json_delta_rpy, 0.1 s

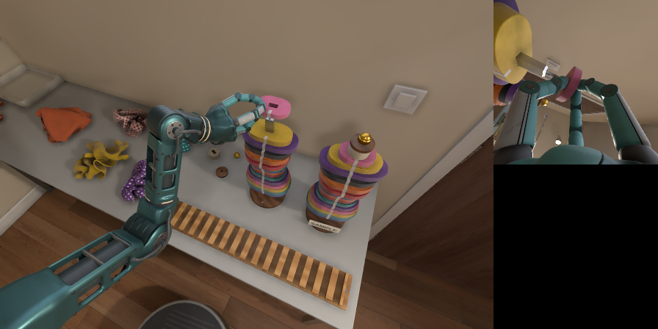R 700 -222 1276, 79 -62 -1, 1 -1 100, 10, tips 0 -22 152, 7 4 151, -8 5 148. Base. Camera 246 -358 1692, 53 22 -82, 30 -95 -6

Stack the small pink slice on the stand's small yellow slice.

{"arm": {"position": {"x": 0.2, "y": 0.5, "z": -0.2}, "rotation": {"roll": 0.1, "pitch": 0.3, "yaw": 0.0}, "grip": 0.00}}
